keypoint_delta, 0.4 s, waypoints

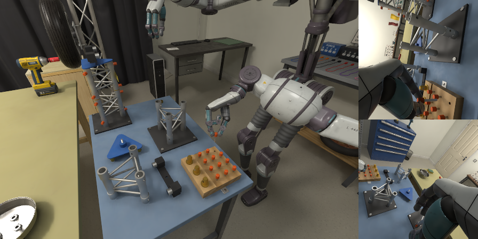R -108 148 933, 0 100 0, -41 0 -91, 44, tips 21 26 153, 34 90 154, 9 90 154. L 150 448 516, -7 77 -64, 100 4 -5, 0, tips 21 -44 153, 24 -73 155, 9 -54 84. Base. Camera 1283, 0 60 80, 100 1 0

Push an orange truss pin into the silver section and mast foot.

R500499500501500504498500496t500499500i500500500m500500500 L476438487489535557489532555t501491498i501510497m500500495 B500500500
